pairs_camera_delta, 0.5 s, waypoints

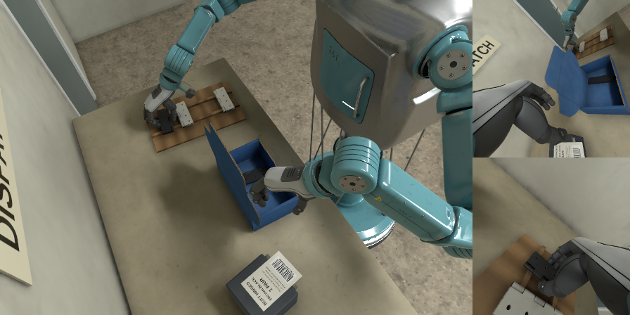R -226 -118 1173, 14 54 83, -95 32 -5, 34, tips 15 23 124, 21 72 125, 4 72 125. L 90 94 746, -1 63 77, 92 30 -24, 53, tips 15 -13 124, 21 -80 126, 4 -81 125. Base. Camera 902, -9 -56 -82

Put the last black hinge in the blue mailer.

R: position x=-1 y=-6 z=-9 grip=-15 thumb thumb_x=+1 thumb_y=+9 thumb_z=-2 index index_x=+0 index_y=-6 index_z=-1 middle middle_x=+0 middle_y=-3 middle_z=+0 | L: grip=+1 thumb thumb_x=+0 thumb_y=+1 thumb_z=+0 index index_x=+0 index_y=+1 index_z=+0 middle middle_x=+0 middle_y=+0 middle_z=+0 | base forward=+0 left=+0 turn_left=+0.0
